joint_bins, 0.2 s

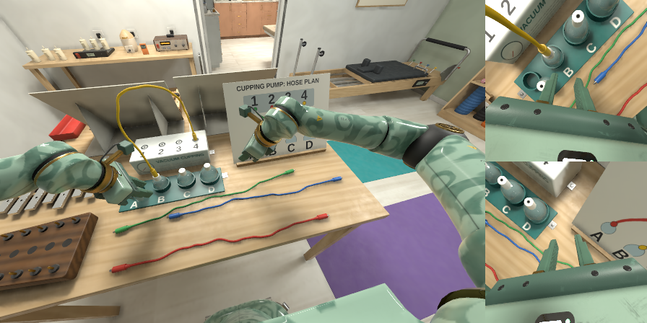R joints 84 43 -78 113 -141 80 -6, 553 -110 129, 41 33 -85, 77 -62 13, 32. L joints 107 58 -110 120 -125 63 -10, 505 208 98, 32 -25 -92, -84 -52 -15, 32. Torso joints 240. Base. Camera 186 -17 512, 65 -15 -75, -22 -97 0

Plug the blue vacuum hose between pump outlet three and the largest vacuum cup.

141 137 116 135 134 148 106 73 137 111 122 125 127 152 119 73 128 128 128 128
